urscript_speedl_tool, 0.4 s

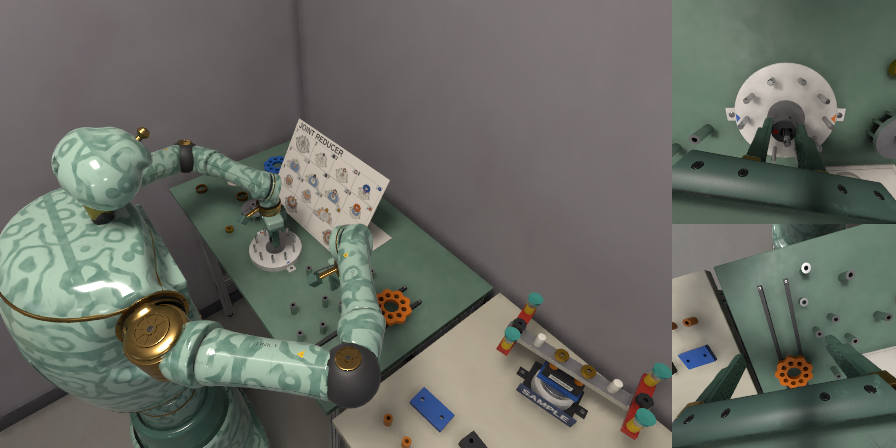R 28 839 572, 0 100 0, -59 0 81, 110. L -192 939 873, 0 100 0, -40 0 92, 31. Base. Camera 1002, 0 71 71, 100 0 0

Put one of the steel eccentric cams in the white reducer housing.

speedl(in_tool([0.000, 0.000, 0.000, 0.00, 0.00, 0.00]), a=5) # right
rq_move(0) # right
speedl(in_tool([0.001, -0.001, 0.050, 0.00, 0.00, 0.00]), a=5) # left
rq_move(255) # left
set_base([0.000, 0.000, 0.000])
